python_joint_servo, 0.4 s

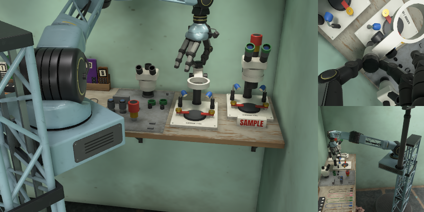R joints -46 71 -68 68 -117 -78 -11, 868 233 218, 0 -1 -100, -100 7 0, 32, tips 0 -29 176, 30 99 175, 0 26 178, -30 102 173. Torso joints 604. Base. Camera -305 -753 717, 62 66 -43, 73 -69 -1
arm.servo_j([-0.808, 1.235, -1.188, 1.186, -2.043, -1.365, -0.192])
arm.gripper.move(0.032)
arm.move_thumb(0.000, -0.029, 0.176)
arm.move_index(0.030, 0.099, 0.175)
arm.move_middle(0.000, 0.026, 0.178)
arm.move_ring(-0.030, 0.102, 0.173)
torso.move(0.604)
base.move(0.000, 0.000, 0.000)

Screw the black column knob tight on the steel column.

arm.servo_j([-0.826, 1.284, -1.273, 1.185, -1.956, -1.413, 0.501])
arm.gripper.move(0.018)
arm.move_thumb(0.000, -0.013, 0.170)
arm.move_index(0.030, 0.096, 0.176)
arm.move_middle(0.000, 0.000, 0.168)
arm.move_ring(-0.030, 0.100, 0.175)
torso.move(0.605)
